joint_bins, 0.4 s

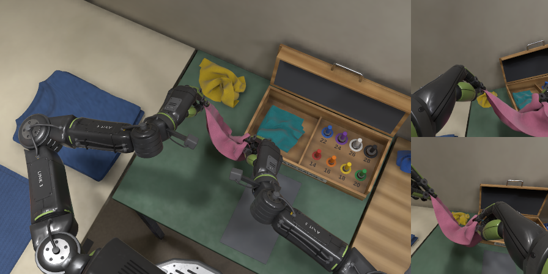R joints 81 43 -83 124 33 -61 110, 501 -23 1097, 23 60 -76, 97 -13 19, 0, tips 18 47 122, 23 60 125, 4 49 125, -12 49 122, -27 52 109. L joints 80 46 -67 124 34 -82 89, 535 123 1160, 43 -28 -86, -90 -22 -38, 0, tips 13 -46 124, 22 -51 126, 7 -53 127, -12 -47 122, -28 -49 110. Torso joints 473. Base. Camera 84 -174 2371, 29 19 -94, 45 -89 -4

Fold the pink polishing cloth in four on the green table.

107 121 128 129 96 121 172 0 128 128 128 128 128 128 128 128 128 128 128 128 128 128 128 145 109 120 122 118 101 116 0 128 128 128 128 128 128 128 128 128 128 128 128 128 128 128 127 128 128 128
